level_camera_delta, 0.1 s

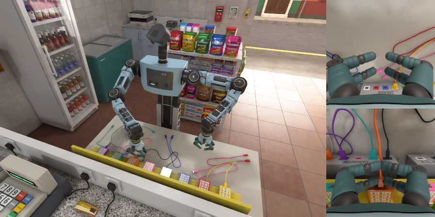R -160 912 702, 0 100 -3, 94 0 -34, 0, tips 19 -5 106, 19 6 106, -19 11 106, -19 -11 106. L 270 918 765, -1 100 0, 92 0 -39, 16, tips 19 16 109, 19 -16 109, -19 -16 109, -19 16 109. Base. Camera 1013, 0 61 80, 100 0 0

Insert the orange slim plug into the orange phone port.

R497500494501500500500t500514487i500479478m500480480r500520480 L500500500500500500501t500500500i500500500m500500500r500501500 B500500500
